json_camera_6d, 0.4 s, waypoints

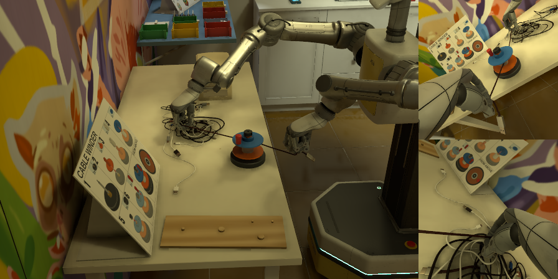R -91 -41 1668, 3 86 50, -86 28 -42, 0, tips 19 47 122, 20 56 124, 7 48 68, -11 47 60. L 282 41 1424, 3 86 51, 99 -8 8, 0, tips 19 -49 123, 19 -61 124, 7 -49 68, -11 -46 60. Base. Camera 838, -3 -86 -50
{"right": {"position": [-0.091, -0.041, 1.668], "rotation": [0.503, 0.420, -0.756, -0.864, 0.277, -0.421], "gripper": 0.000, "thumb": [0.019, 0.047, 0.122], "index": [0.020, 0.056, 0.124], "middle": [0.007, 0.048, 0.068], "ring": [-0.011, 0.047, 0.060]}, "left": {"position": [0.282, 0.041, 1.424], "rotation": [-0.111, -0.505, 0.856, 0.994, -0.078, 0.082], "gripper": 0.000, "thumb": [0.019, -0.049, 0.123], "index": [0.019, -0.061, 0.124], "middle": [0.007, -0.049, 0.068], "ring": [-0.011, -0.046, 0.060]}, "base": [0.000, 0.000, 0.000]}

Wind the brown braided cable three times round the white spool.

{"right": {"position": [-0.092, -0.042, 1.668], "rotation": [0.501, 0.422, -0.756, -0.865, 0.273, -0.421], "gripper": 0.000, "thumb": [0.023, 0.074, 0.107], "index": [0.025, 0.030, 0.105], "middle": [0.007, 0.048, 0.068], "ring": [-0.011, 0.047, 0.060]}, "left": {"position": [0.261, 0.077, 1.364], "rotation": [-0.115, -0.504, 0.856, 0.993, -0.086, 0.083], "gripper": 0.000, "thumb": [0.023, -0.076, 0.106], "index": [0.025, -0.036, 0.106], "middle": [0.007, -0.048, 0.068], "ring": [-0.011, -0.045, 0.061]}, "base": [0.000, 0.000, 0.000]}
